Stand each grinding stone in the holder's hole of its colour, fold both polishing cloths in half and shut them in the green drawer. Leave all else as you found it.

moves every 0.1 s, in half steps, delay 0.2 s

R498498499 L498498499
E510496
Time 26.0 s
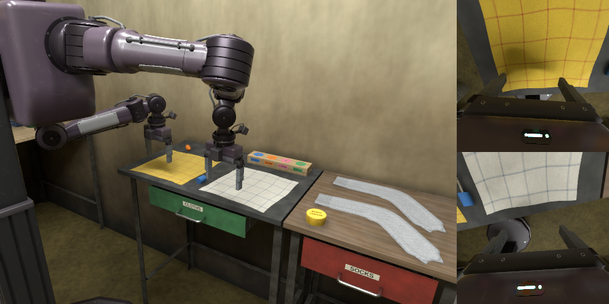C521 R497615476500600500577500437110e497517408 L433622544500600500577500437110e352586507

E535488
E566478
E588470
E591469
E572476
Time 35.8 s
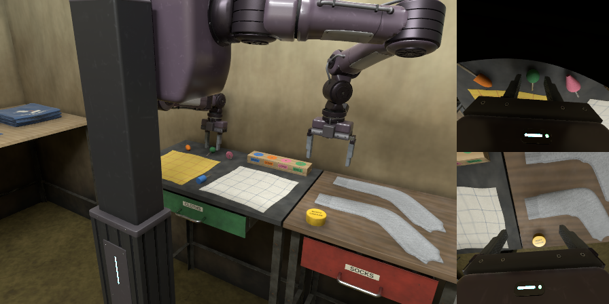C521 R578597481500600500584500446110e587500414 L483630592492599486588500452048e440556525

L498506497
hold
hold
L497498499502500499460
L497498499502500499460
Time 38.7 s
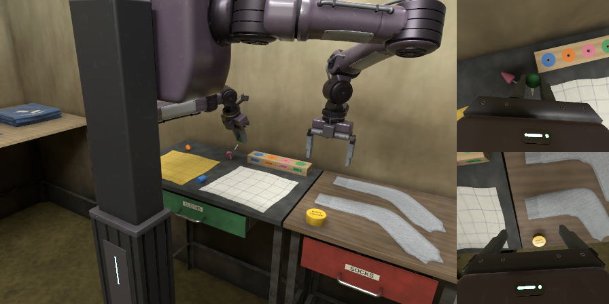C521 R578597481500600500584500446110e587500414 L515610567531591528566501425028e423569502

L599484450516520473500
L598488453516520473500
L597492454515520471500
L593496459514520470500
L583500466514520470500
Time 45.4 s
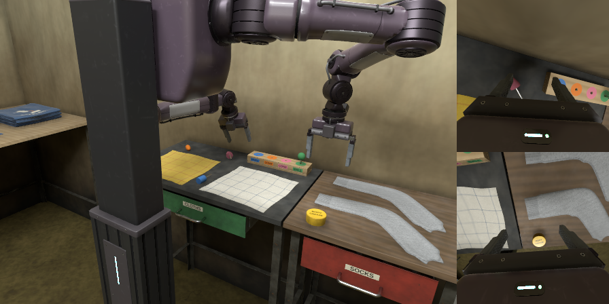C521 R578597481500600500584500446110e587500414 L511616581528592526592481466082e430567503

L447514506473480510500
L452512503473480510500
L457512499473480510500
L465512494470482510500
L473512491470482510500
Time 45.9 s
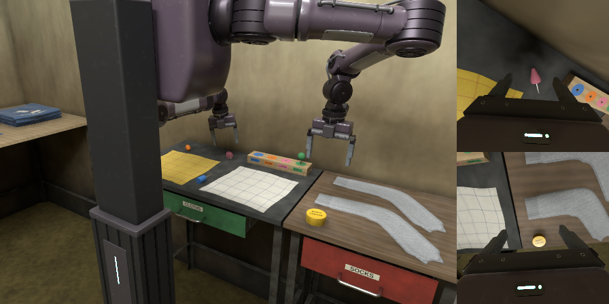C521 R578597481500600500584500446110e587500414 L497620583516599505598485489086e437566505

L481510489470484510500
L489506483469484508500
L501504480469484508500
L507504478469486508500
L510502482476490506500
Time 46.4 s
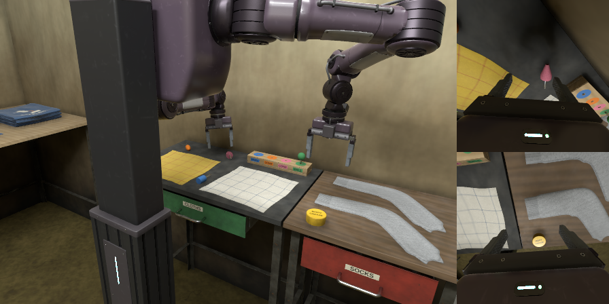C521 R578597482500600500584500446110e587500414 L493623580509597478599493509086e444561511

L509500485482492505500
L505498490489496502500
L501498494496498500500
L498498497
hold
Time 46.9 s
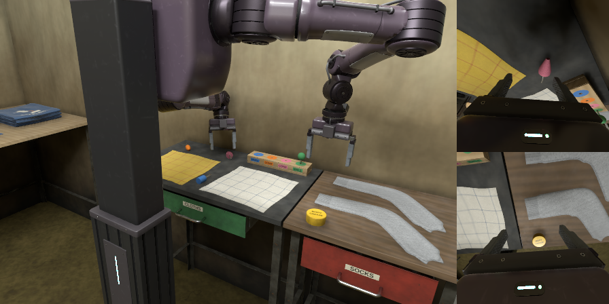C521 R578597482500600500584500446110e587500414 L496624576507592461598500517086e449556518

hold
hold
L498522497500502500510
L497542492
L497538492
L498526497
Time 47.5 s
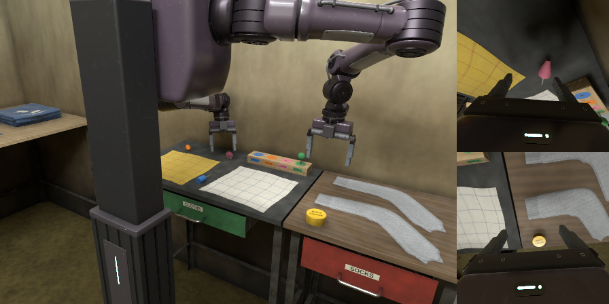C521 R578597481500600500584500446110e587500414 L496627575506592461599500517086e449555519

L498514497
L498506497500502500500
hold
hold
L497498499500500500460
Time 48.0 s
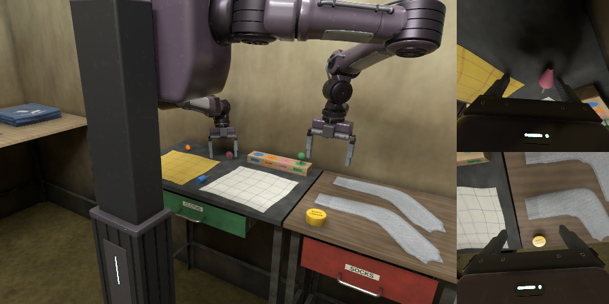C521 R578597481500600500584500447110e587500414 L496633574506592461599501516096e449555521

L497498499500500500460
L497498499499498498460
hold
L496498498500500500500
L497498499500502500460
L496500498500500500460
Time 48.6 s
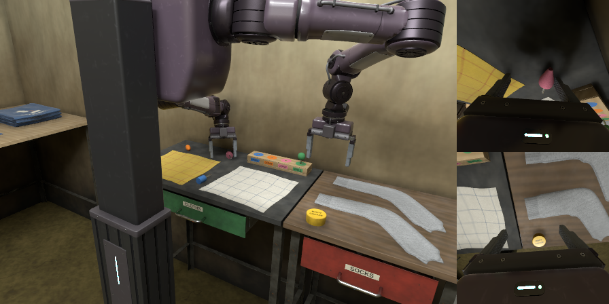C521 R578597481500600500584500446110e587500414 L496633575507591460599500517085e449554521

L497498499502500499460
L498498497502500499460
L498498497500500500460
L496498498500500500467
hold
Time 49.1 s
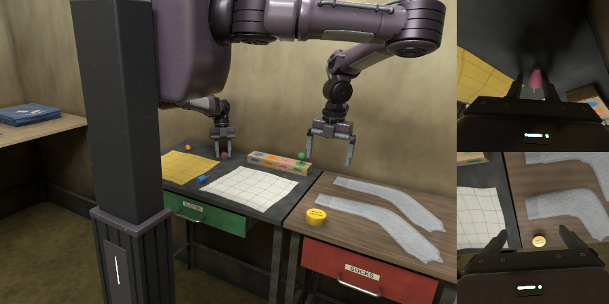C521 R578597482500600500584500446110e587500414 L496633575507592461599500516034e449555521

L497498499
hold
hold
L497480495508508502500
L498464489518516502500
L505466485524520501500
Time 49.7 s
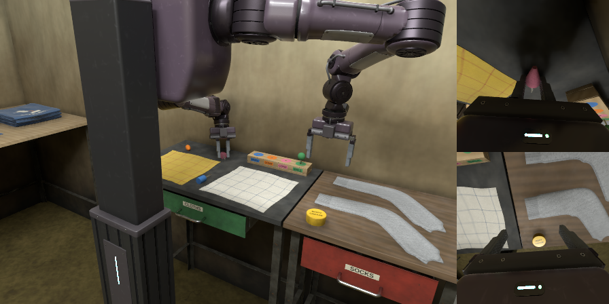C521 R578597482500600500584500446110e587500414 L496632575506592461599500516028e449554521

L511476488526522500500
L520480490526524500500
L525480491528524499500
L532480487528524499500
L537480483527524497500
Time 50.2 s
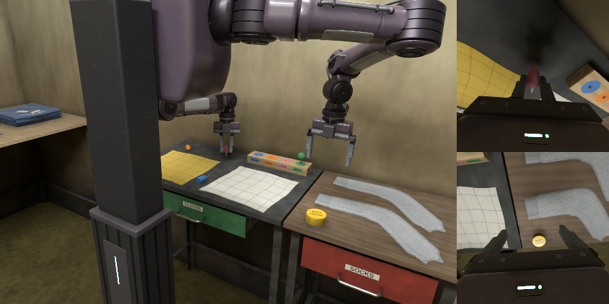C521 R578597481500600500584500446110e587500414 L500625572499599485600500495028e444562510

L541480483527524494500
L546480482528524491500
L550480482527524490500
L554480480527522490500
L555482479527522490500
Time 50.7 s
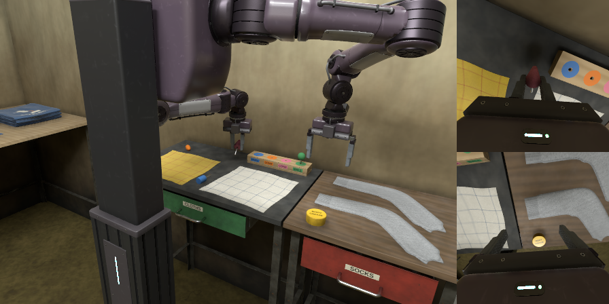C521 R578597481500600500584500446110e587500414 L512619568503599512596500472028e437565508

L556482480526524488500
L556484480525524486500
L558484479523524485500
L556484480523524485500
L556486480522524483500e499486532
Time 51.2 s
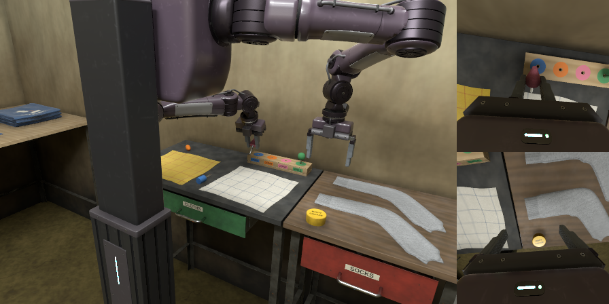C521 R578597481500600500584500446110e587500414 L527616563517593532588500453028e432564512

L555488481521524481500
L554490480521524481500
L552492481521524481500
L548492483520524480500
L542494484519524478500
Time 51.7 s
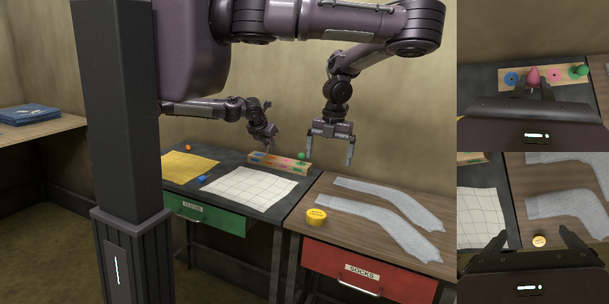C521 R578597482500600500584500446110e587500414 L545612557542579546574500432028e432561520

L539496487516524477500
L536498489516524477500
L530502488515524476500
L522504490514524474500
L516506495514524474500
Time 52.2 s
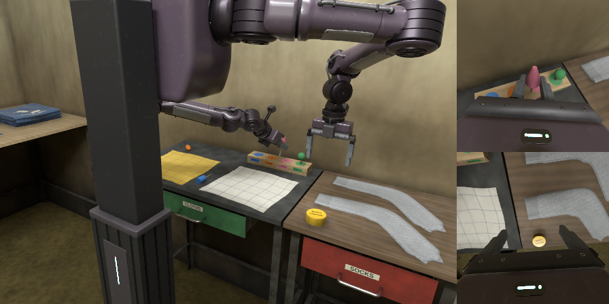C521 R578597481500600500584500446110e587500414 L557612553567559545556500417028e432559524

L508506497511518481500
L503504498507512486500
L503500498503508491500
L499500498501504494500
L499498498501502497500
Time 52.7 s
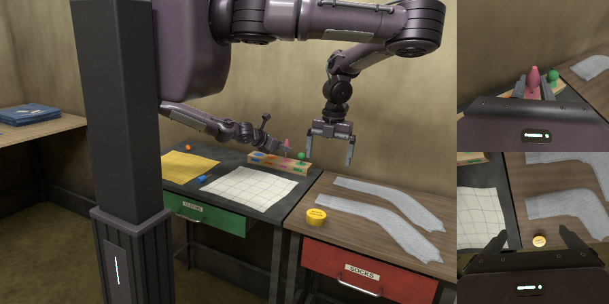C521 R578597482500600500584500447110e587500414 L561614552582542538542500409028e431559524

hold
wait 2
L498500501
L500504500
L500506500
L499508498
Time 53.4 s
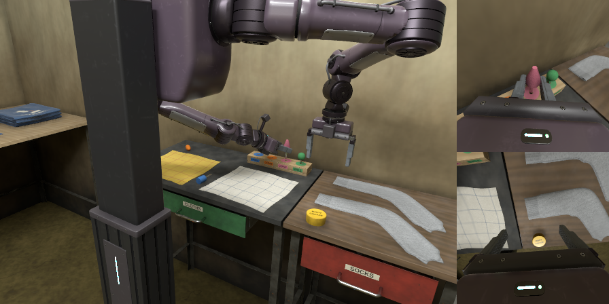C521 R578597481500600500584500446110e587500414 L561614552584540537540500408028e431559524

L497510499
L497510499
L497508499
L496508498
L496508498
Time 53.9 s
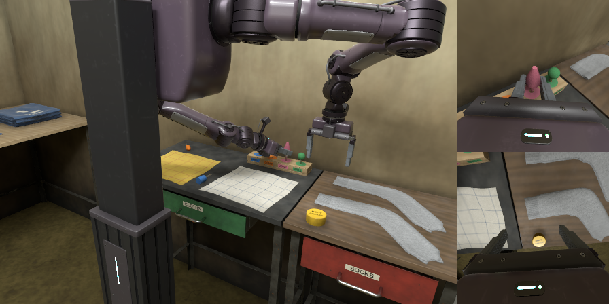C521 R578597481500600500584500446110e587500414 L562617553584540537540500408028e433559523

L496510498
L497510499
L497510499
L496508498
L496506498
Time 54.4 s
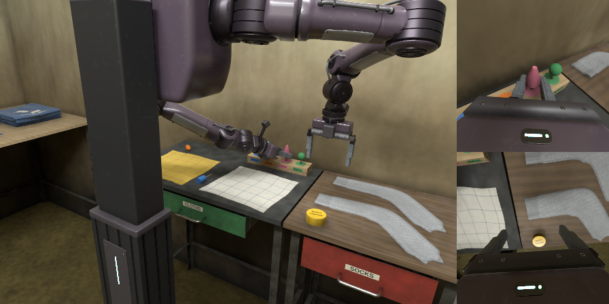C521 R578597482500600500584500447110e587500414 L562620553584540537540500408028e434560522

L496504498
hold
hold
L496498498500500500513
hold
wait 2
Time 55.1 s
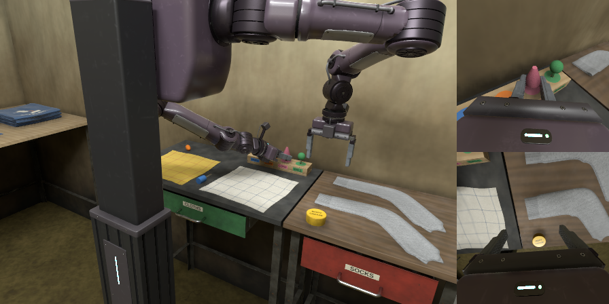C521 R578597482500600500584500446110e587500414 L562622553584539537540500408028e435560521

L496498500
L497498502
hold
hold
hold
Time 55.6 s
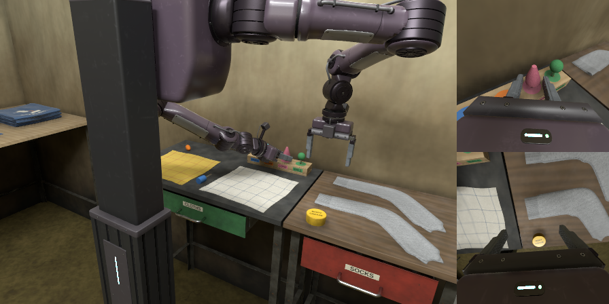C521 R578597481500600500584500446110e587500414 L561622552584540537540500408041e435560521

hold
hold
hold
hold
L464470485e456498524
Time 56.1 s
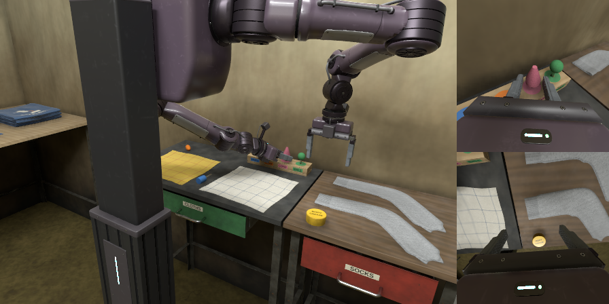C521 R578597481500600500584500446110e587500414 L561622553584540537540500408041e435560521

L435446473501502502500e416498536
L442458480506508513500
L465478494511514524500
L476492504513518527500
L472496509514518529500
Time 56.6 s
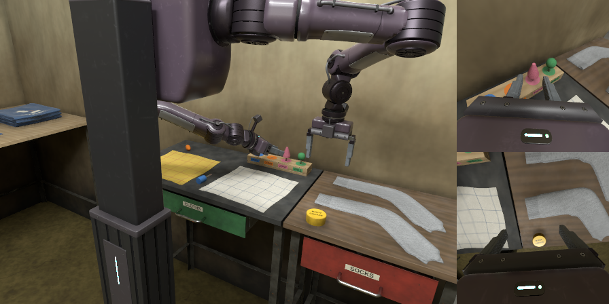C521 R577597481500600500585500447110e587500414 L551614549583544535536505407041e422559527

L463494512514518529500
L455494515516518528500
L448496519513518527500
L445498521513518527500
L440500525514518529500e480466532
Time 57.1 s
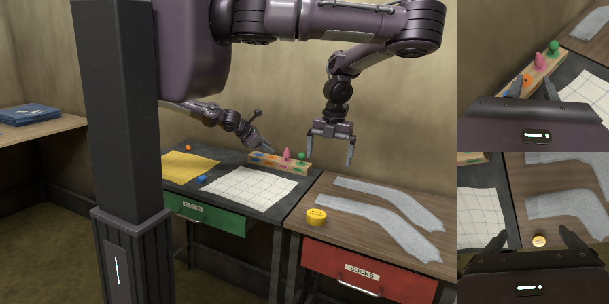C521 R578598482500600500584500446110e587500414 L543613551574560529518524405041e416552536

L436502527514518529500e479466530
L431502530514518529500e479468526
L428502532514516529500
L426502533513516527500
L425504535513518527500
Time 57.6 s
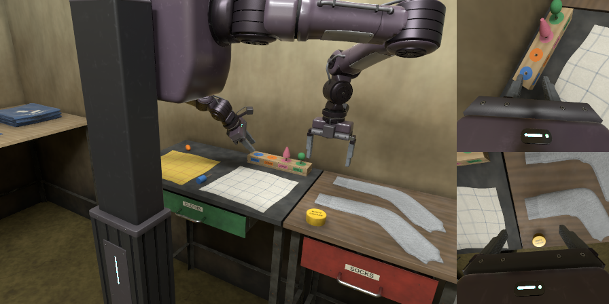C521 R578597482500600500584500446110e587500414 L524614559558577526490539408041e408543544

L424504537514518529500
L421506539514518529500
L421506539514518529500
L420506538514516529500e487472513
L422506538514516529500e490472514
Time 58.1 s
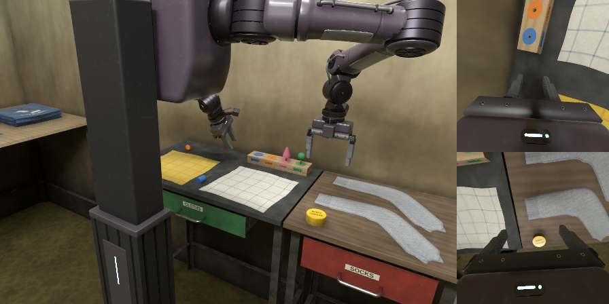C521 R578597482500600500584500446110e587500414 L503615570540587529463544418041e401535548

L422508538512518530500
L425508539512518530500
L427506538514518529500
L430508536516516528500
L435508535516516528500
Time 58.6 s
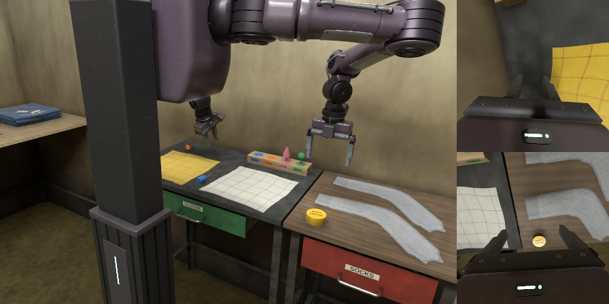C521 R577597482500600500584500446110e587501414 L484617579522591534441541431041e396528551

L436508534514518529500
L441508531513518527500
L447508529513516527500
L452508529514516529500
L457508526514518529500
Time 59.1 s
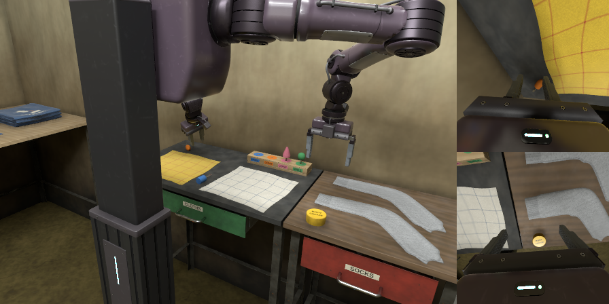C521 R577597482500600500584500446110e587501414 L467620589504590544420530447041e393525552

L465508520514518529500
L473508517516518528500e529500508
L480508513515516526500
L487506509511512521500
L493504504508510516500
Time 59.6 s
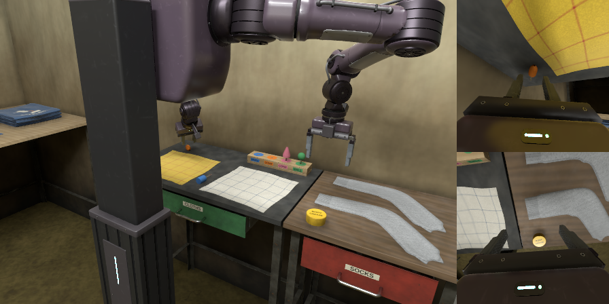C521 R577597482500600500584500446110e587500414 L455623596487580558406509467041e396524553

L495500503505506511500
L497500499
L497500499
hold
hold
hold
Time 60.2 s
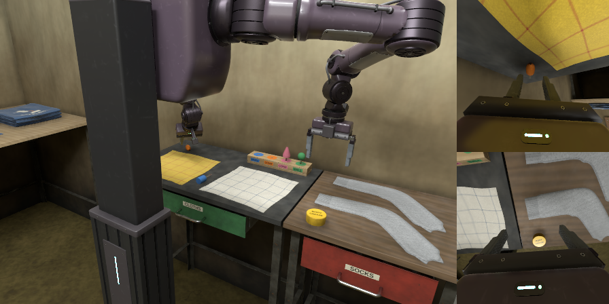C521 R577597482500600500584500447110e587500414 L454624598482576563404500473041e400525554

hold
hold
L498500497
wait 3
L501518513500502500500
L503534527
L502534525
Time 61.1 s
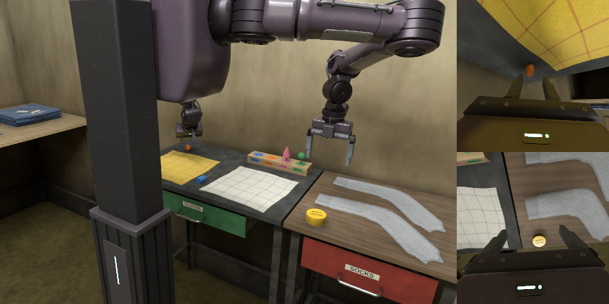C521 R577597482500600500584500446110e587500414 L454624598482576563404500473041e400525554

L501526516
L497516507
L497506502
hold
hold
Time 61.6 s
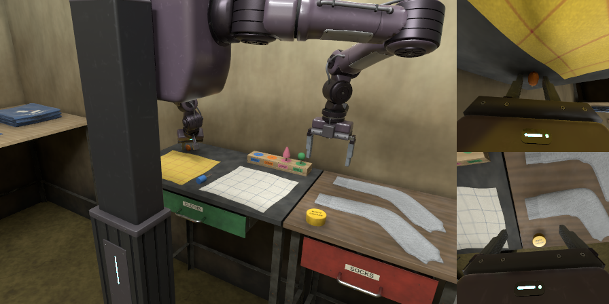C521 R578597482500600500584500447110e587500414 L455632603483576563404500473041e405527554

L499500498502500499460
hold
hold
hold
hold
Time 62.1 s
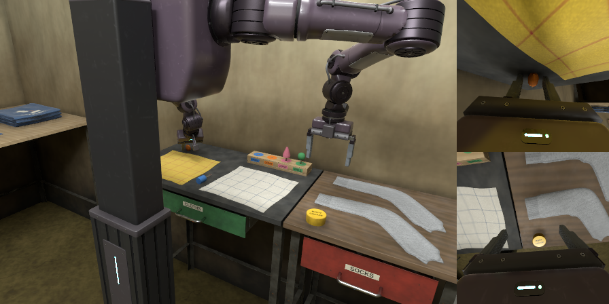C521 R577597482500600500584500446110e587500414 L454632603483575563404500474040e405528554

hold
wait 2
L500480493494494494500
L503464486489488486500
L509466485486484478500
L520474482484480475500
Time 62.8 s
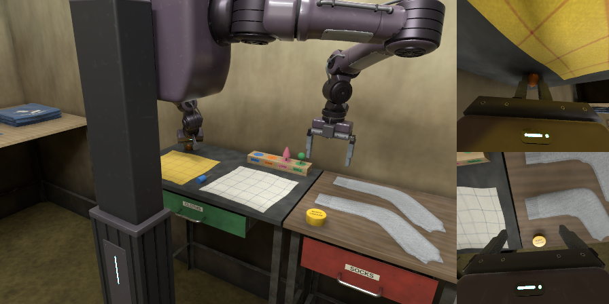C521 R577597482500600500584500446110e587500414 L455631603483577562404502472020e404527554

L532478479482480476500
L541478476482482476500
L551478472482482476500
L556478469482480476500
L562478467482480476500
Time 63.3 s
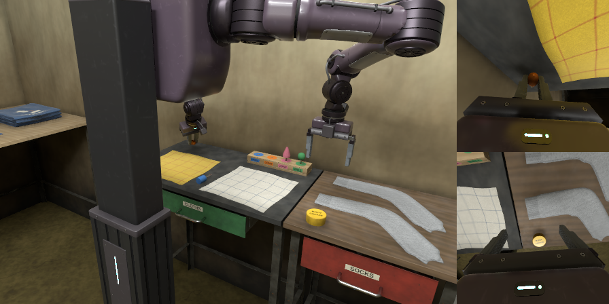C521 R577597482500600500584500446110e587500414 L462623598493588547413517454020e399526553

L566478466482480476500e527504504
L573480462482482476500
L578478462484482475500
L578480459484480475500
L581480459482480476500
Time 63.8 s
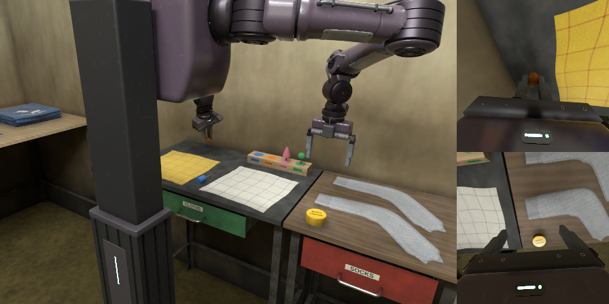C521 R577597482500600500584500446110e587500414 L480618589507595531428526436020e404528553

L583482458482482476500
L583482458484482475500
L583484458484480475500
L582484461483480473500
L579486461483482473500
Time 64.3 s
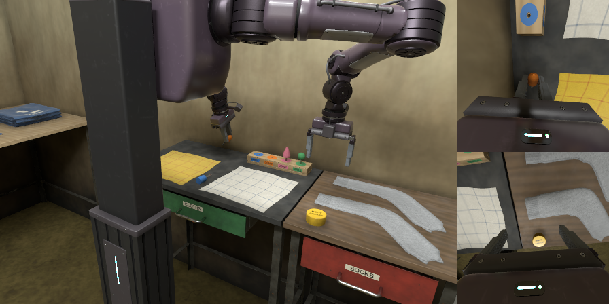C521 R578597482500600500584500446110e587500414 L504613578525595518448529419020e413533552

L576488463484482475500
L573490465482482476500e530516488
L568490468482482476500
L562492471484480475500
L556496473484480475500
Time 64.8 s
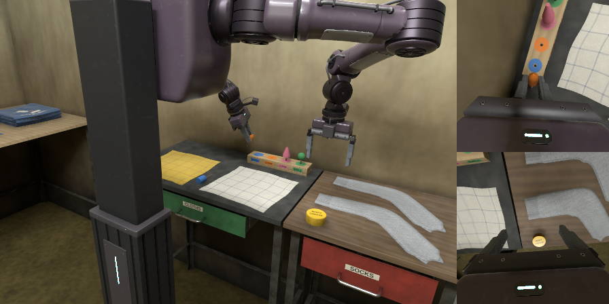C521 R578597481500600500584500446110e587500414 L526610567545589509471524407020e421538548

L549498476483482473500
L542500480484482475500
L532504484484480475500
L524506489484480475500
L515506493487486480500
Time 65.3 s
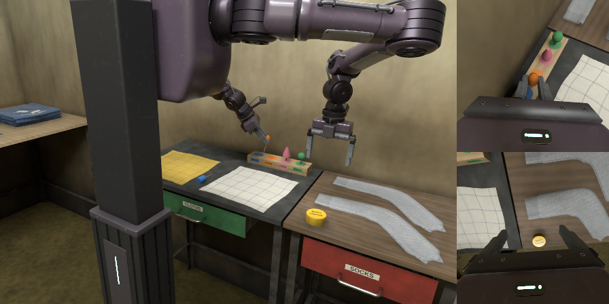C521 R578597481500600500584500446110e587500414 L542609561564577505493512401020e424545543

L507504496490490485500
L502502499493494490500
L499500498497496495500
hold
L497498499
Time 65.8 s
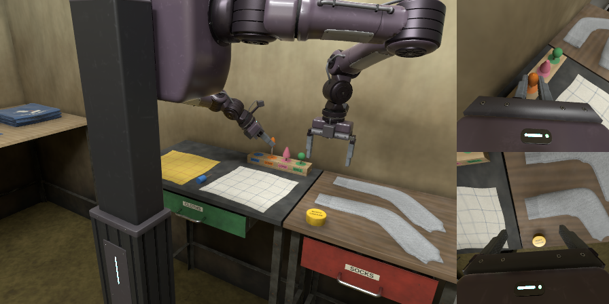C521 R578597481500600500584500446110e587500414 L547611559575566506507500400020e421551537

hold
hold
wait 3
L499502503
L498506504
L498508501
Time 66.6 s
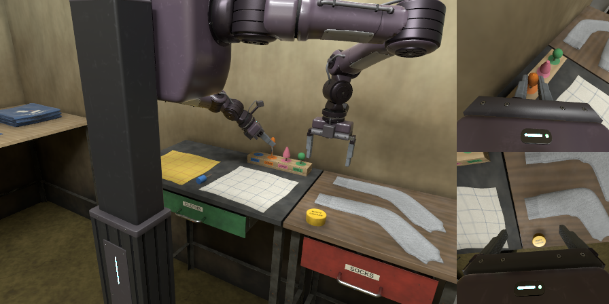C521 R578597481500600500584500447110e587500414 L547611560575566506508500400020e421551537

L497510499
L496510498
L494510499
L497510499
L497510499
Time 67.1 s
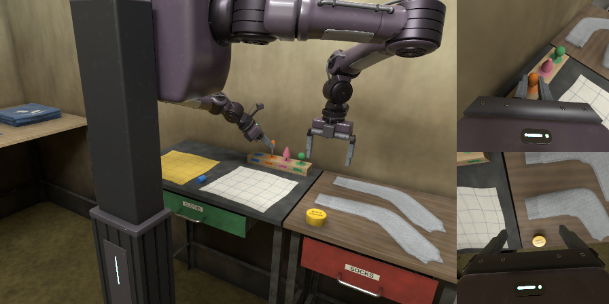C521 R578597481500600500584500446110e587500414 L547614560575566506508500400020e422552536

L497508499
L497508499
L497510499
L497510499
L497508499
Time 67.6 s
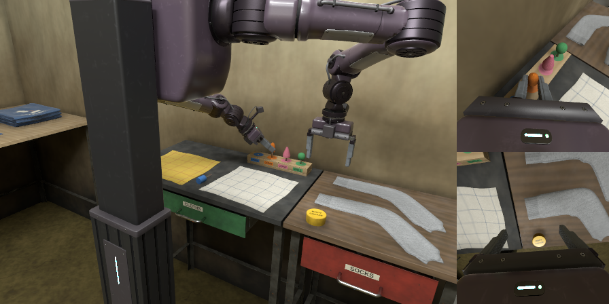C521 R578597481500600500584500446110e587500414 L547617560575565506508500400020e423552536

L497504499
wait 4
L496498500
L496496500
hold
hold
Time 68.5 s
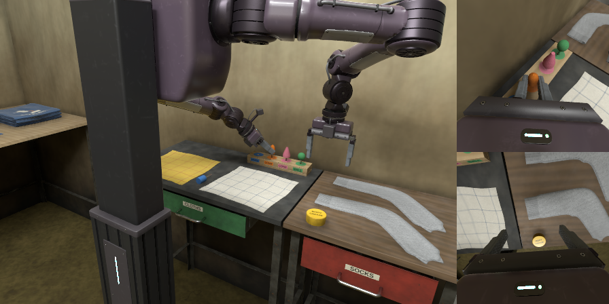C521 R578597481500600500584500446110e587500414 L547619560575565506508500400020e424552535

L496498500500500500513
hold
hold
hold
hold
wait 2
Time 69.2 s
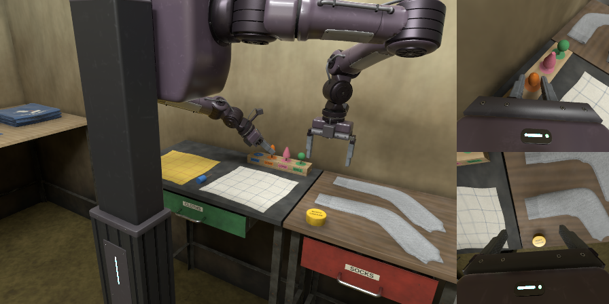C521 R578597481500600500584500446110e587500414 L547619560575566506508500400033e424552535

hold
L499498498
hold
hold
hold
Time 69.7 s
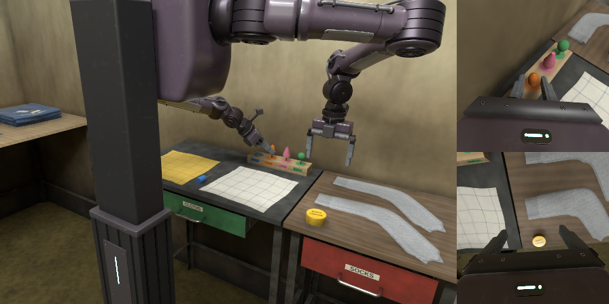C521 R578597481500600500584500447110e587500414 L547619560575566506508500400033e424552535

L469462496
L445432493503502501500e433484522
L459440477508512505500
L488464460514522507500
L504478452517528508500
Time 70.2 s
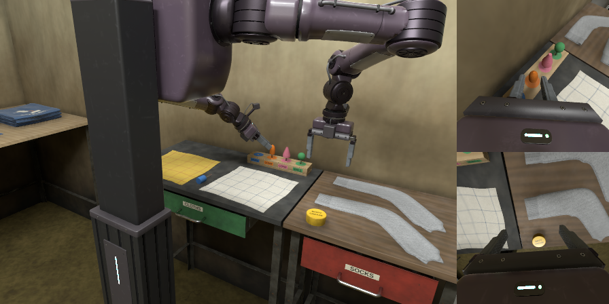C521 R578598482500600500584500446110e587500414 L541612560575566506507501400033e416551537

L503482450518530510500
L497486447520530509500
L490486447520530509503
L481492448520528509500
L473494448520528509500
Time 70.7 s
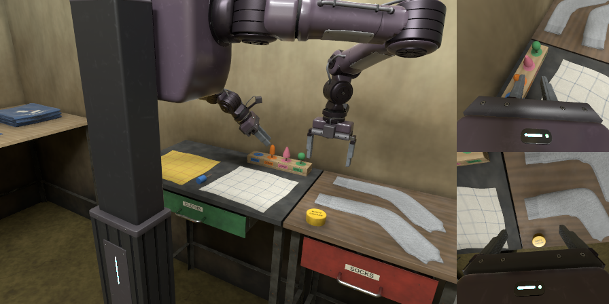C521 R578598482500600500584500446110e587500414 L541605547570571499482517403033e416547541

L469498449520528509500
L467498450521530510500
L465500449521530510500
L463502450520528509500
L457506452520528509500
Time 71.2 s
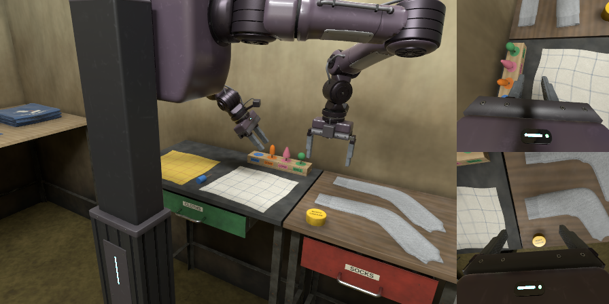C521 R578597481500600500584500446110e587500414 L534604533562578495454532417036e415545544

L451508453522528507503e492488510
L450510456520528509500
L449510459521528510500
L448512460521528510500
L447512463520528509504
